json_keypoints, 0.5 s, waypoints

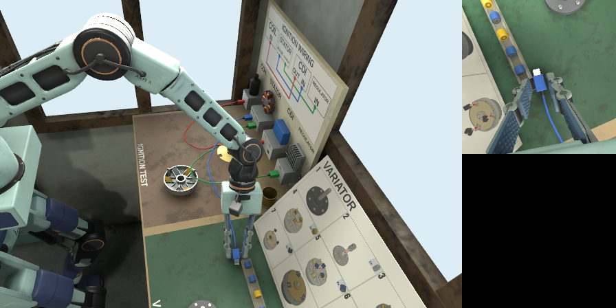R 581 -222 29, -9 -42 -90, -98 21 0, 29. Base. Camera 399 -579 796, 24 65 -72, 96 -26 9
{"arm": {"points": [592.0, -171.7, 137.1, 605.2, -227.7, 29.0, 557.2, -217.2, 28.9]}, "base": [0.0, 0.0, 0.000]}

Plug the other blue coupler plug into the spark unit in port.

{"arm": {"points": [592.1, -172.7, 137.1, 590.6, -225.6, 29.0, 571.1, -221.2, 28.9]}}
